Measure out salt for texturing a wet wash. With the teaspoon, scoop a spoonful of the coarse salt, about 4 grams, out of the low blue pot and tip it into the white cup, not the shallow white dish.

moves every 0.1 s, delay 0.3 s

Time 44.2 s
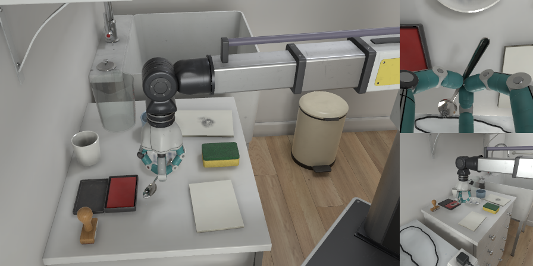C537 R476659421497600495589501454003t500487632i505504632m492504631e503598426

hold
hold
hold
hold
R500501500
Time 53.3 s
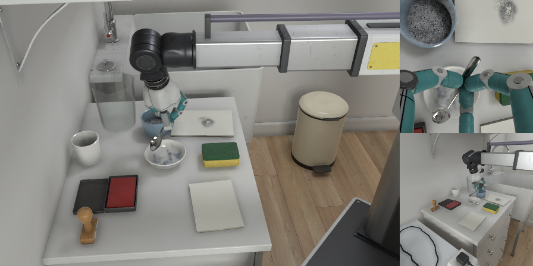C537 R479650467516593532586503450004t500486632i505504632m491505632e494592447

R499487544510507494500
R499488538510506495500
R499490528507504497500
R499493518505503498500
R500496509
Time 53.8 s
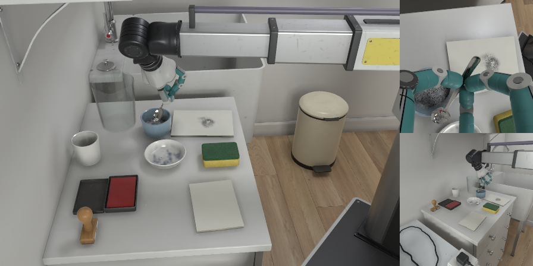C537 R480644493530583547580505440004t500486632i505504632m491505632e486592461

hold
hold
hold
hold
hold
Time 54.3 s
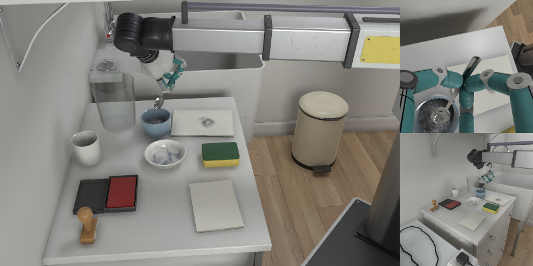C537 R480641501535578551577507437004t500486632i505504632m491505632e483592466

hold
hold
hold
R500503500e500504500
R500511500e500511500
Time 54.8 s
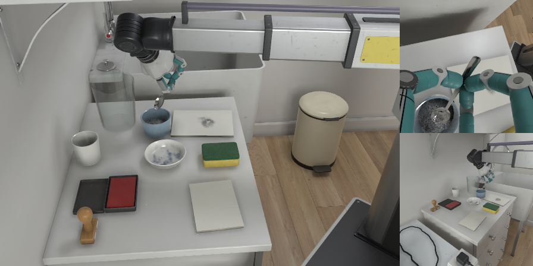C537 R480641501535578551577507437004t500486632i505504632m491505632e483592466

R500520500e500518501
R500526500e501523501
R500528500e501524502
R500526500e500523501
R500520500e498522498
R500511500e498513498
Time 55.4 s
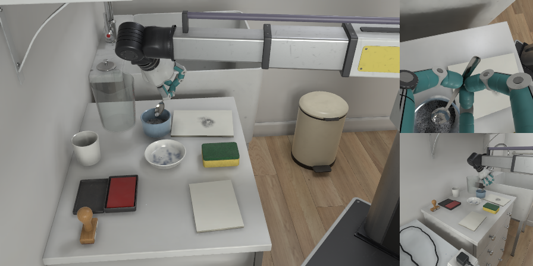C537 R480646501535579551577507437004t500486632i505504632m491505632e483599466

hold
R500499500
hold
hold
hold
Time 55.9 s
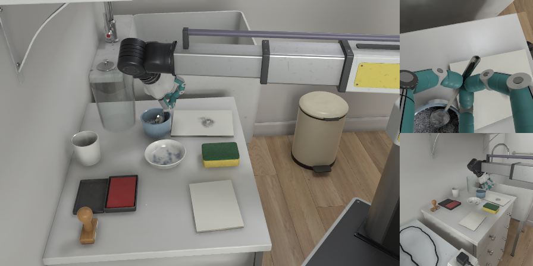C537 R480656501535578551577507437004t500486632i505504632m492505631e483608466

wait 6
R499501498500499500500
R497502496499498501500
R495503494498498501500
R493503493497498502500
R493504491497498502500
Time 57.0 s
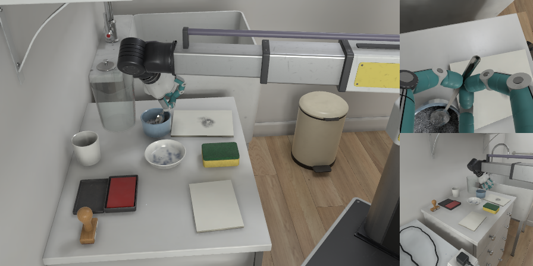C537 R480656501535578551577507437004t500486632i505504632m492505631e483607466

R494504491497499502500
R495506492496499503500
R496506494496500504500
R499503496499500505500
R501501497501500505500
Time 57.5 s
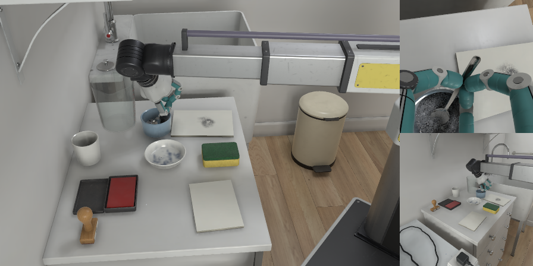C537 R476658497531582549579506439004t500486632i505504632m492505631e482608464

R502500498502500504500
R501499499501500503500
R500499499
hold
hold
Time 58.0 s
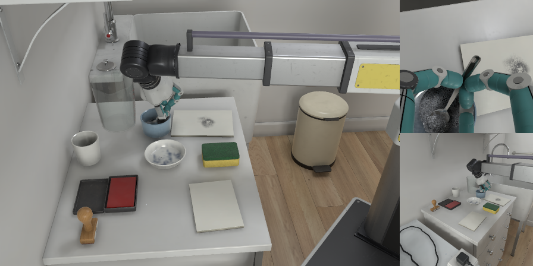C537 R476659495525584548579511439004t500486632i505504632m492505631e485608463

hold
hold
hold
hold
hold
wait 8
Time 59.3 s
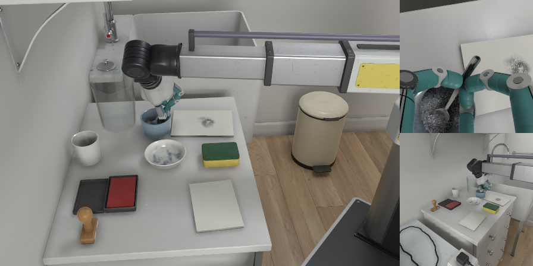C537 R476659495523585548579513440004t500486632i505504632m492505631e486607462

hold
hold
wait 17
R500498500
R500492500e500493499
R500485500e500486499
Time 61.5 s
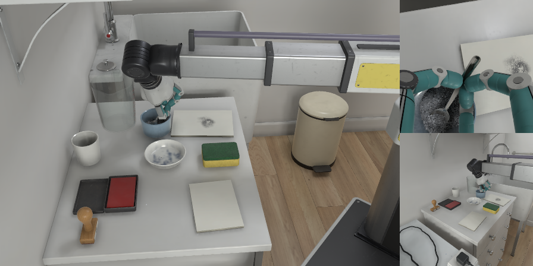C537 R476659495523585548579513440004t500486632i505504632m492505631e486607462

R500482500e500483499
R500487500e500487499
hold
hold
hold
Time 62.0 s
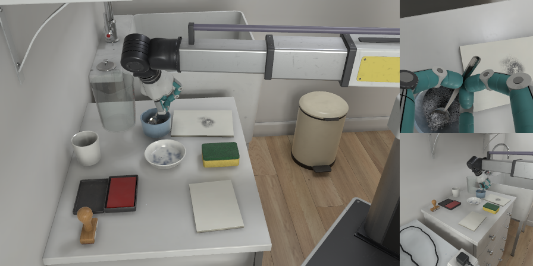C537 R476654495523584548579513440004t500486632i505504632m492505632e486602462

hold
hold
hold
hold
hold
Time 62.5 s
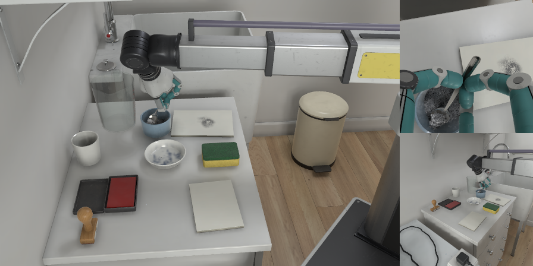C537 R476653495523584548579513440004t500486632i505504632m492505632e486601462

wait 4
R499502501498500499500
R499504502495500499500
R500508504491500502500
R502511505489500505500
R504512505489500507500
R504511504490500509500
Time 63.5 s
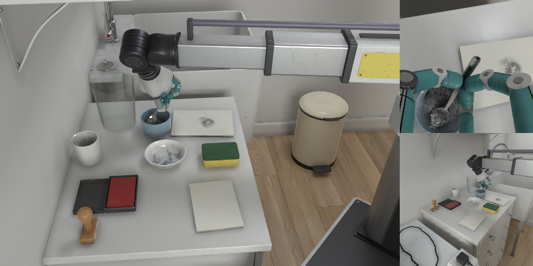C537 R475654495524586545579510439004t500486632i505504632m492505632e485601464

R504508502493499512500
R505504502496499513500
R504503501497499514500
R503502502496499514500
R502502503493499512500
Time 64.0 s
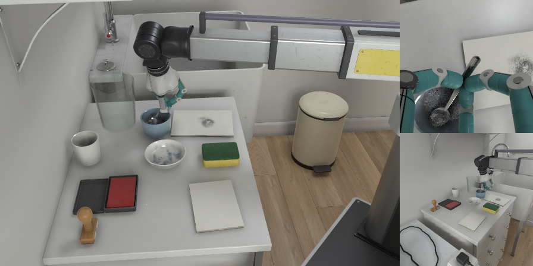C537 R477659497511595530578511438004t500486632i505504632m492505632e494601474

R502503504491498509500
R501503504488498506500
R501503505487499504500
R501502505486499503500
R501500504486498503500
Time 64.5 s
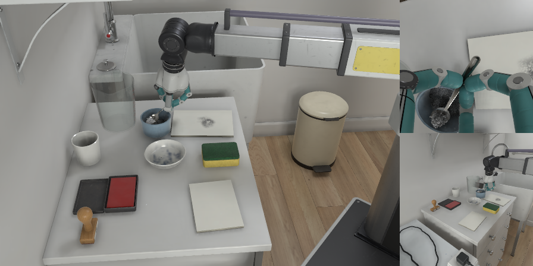C537 R477661498491597522575521438004t500486632i505504632m492505632e508601479

R502499504487499503500
R502498503489499503500
R502498503492500503500
R501498501494500502500
hold
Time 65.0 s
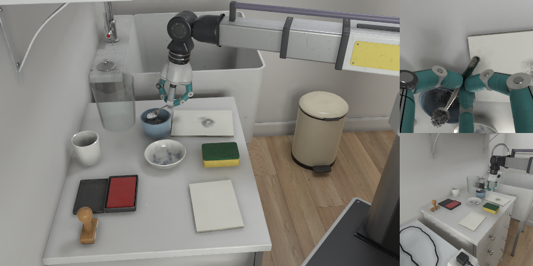C537 R478662499483598496576511436004t500486632i505504632m492505632e512601493

hold
R500500500
hold
hold
hold
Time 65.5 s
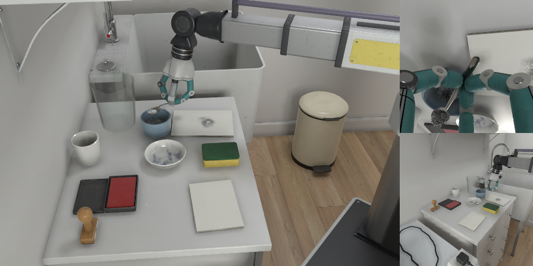C537 R478661500480597488576508435004t500486632i505504632m492505632e514601498

R500495500e500496500
R500489500e500489500
R500485500e500485500
R500488500e500488500
hold
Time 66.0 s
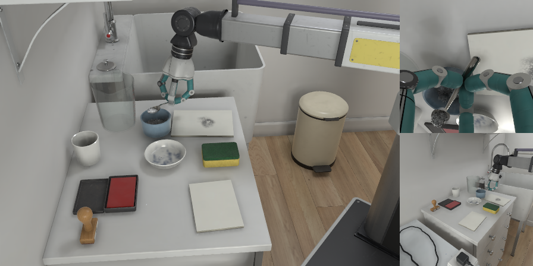C537 R478660500480597488576508435004t500486632i505504632m492505632e514600498

hold
hold
hold
R500500497500502500500
R499499494500504501500
R497499490500507501500
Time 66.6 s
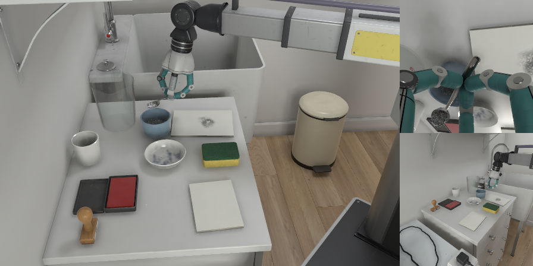C537 R478656500480597488576508435004t500486632i505504632m492505632e514596498

R495500488500510500500
R494500484500513499500
R493500481500515499500
R492500479499516500500
R491500479499516500500
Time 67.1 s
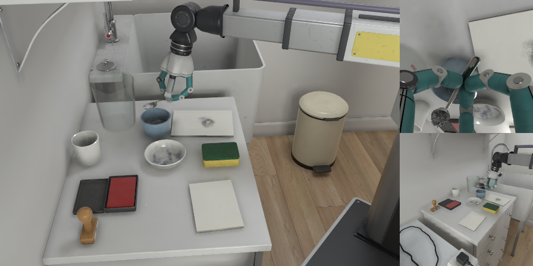C537 R477656496478597490569508428004t500486632i505504632m492505632e514596494

R491500478499516499500
R490500477499516499500
R490500478500516500500
R489500478500516500500
R488500478500516500500
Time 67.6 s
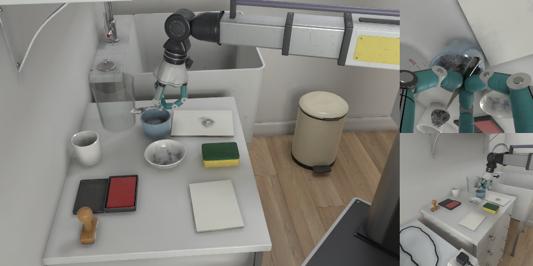C537 R473656486477597495546506412004t500486632i505504632m492505632e510596482

R487500477500516500500
R488500477500516500500
R487500477500516500500
R486500476499516500500
R485500477500516500500
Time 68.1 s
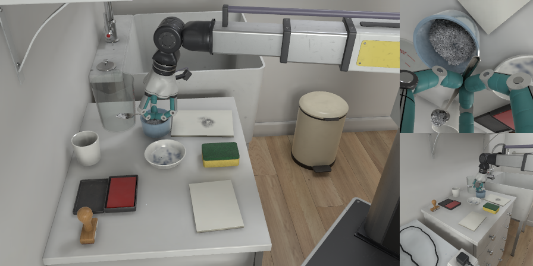C537 R466656474477597502519506402004t500486632i505504632m492505632e505596469

R485500477500516500500
R484500477500516500500
R483500477500516500500
R483500477500516501500
R483500477500516501500
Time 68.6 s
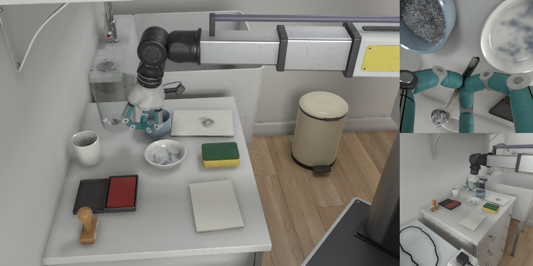C537 R459656463479597508489506401004t500486632i505504632m492505632e497596455

R482500477500516500500
R480500478500516500500
R480500479500515500500
R484500481500513500500
R486500485500511500500
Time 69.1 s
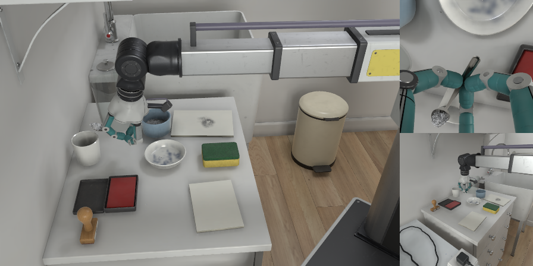C537 R451656452481597514464506407004t500486632i505504632m492505632e486596442

R490500490500508500500
R494500494500505500500
R497500496
hold
hold
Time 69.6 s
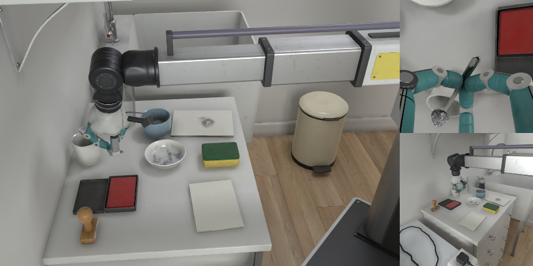C537 R441656442485597518441506419004t500486632i505504632m492505632e475596432

hold
R499500499497502501500
R497501497493505502500
R496502496489508503500
R494502495487510503500
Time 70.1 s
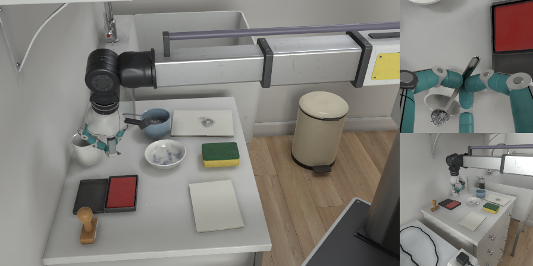C537 R441656441486597518440506420004t500486632i505504632m492505632e474596431

R493500495485511503500
R493499495484510503500
R493497495484510502500
R493496495484510502500
R493494495484509501500
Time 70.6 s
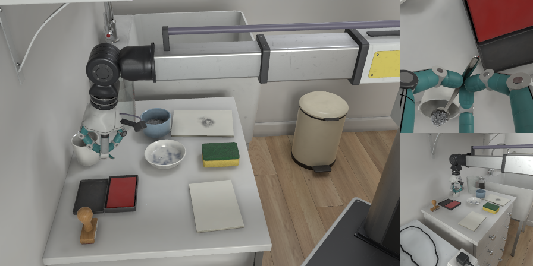C537 R438656438482598499428486432004t500486632i505504632m492505632e474596438

R494493496483509501500
R494491497483509500500
R495490498483508500500
R495488498483508500500
R495487500482508499500
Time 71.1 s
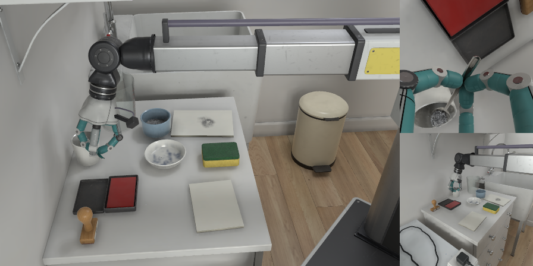C537 R434654435477594474418467453004t500486632i505504632m492505632e473596449

R495485500482507499500
R495484502483507499500
R496484502485507499500
R497484503486506498500
R497484504486505498500
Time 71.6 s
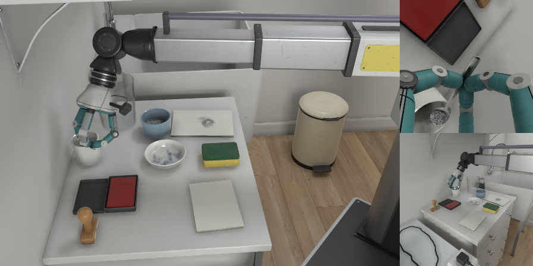C537 R431647434472582450413457477004t500486632i505504632m492505632e473596461

R496483505486505498500
R496482507486505497500
R497481507486505497500
R497480508486504497500
R497480509486504497500
